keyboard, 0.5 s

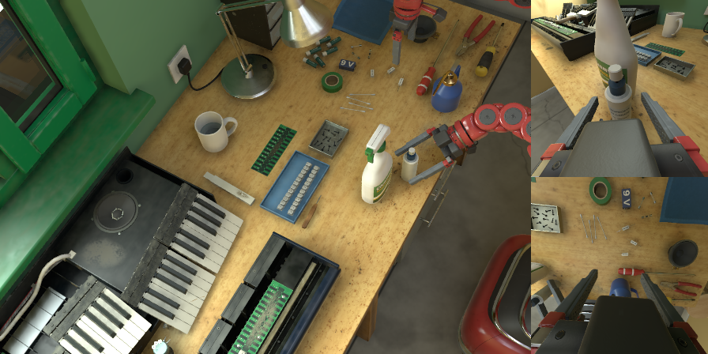R 200 1347 1115, 0 100 0, 52 0 85, 80. L 185 1469 827, -85 47 -25, -29 0 96, 80. Camera 1527, -11 87 48, 99 12 0

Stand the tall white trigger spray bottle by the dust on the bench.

L> d18 r79 w4 i1 e2 x32
